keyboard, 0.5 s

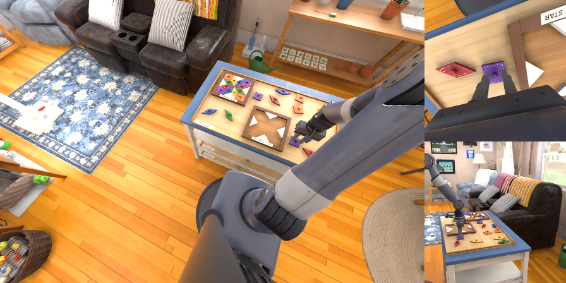R 433 651 299, 0 100 -1, -91 0 42, 31. Base. Head 25 66. Camera 693, 0 91 41, 100 0 0

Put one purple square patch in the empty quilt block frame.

> f5 x31
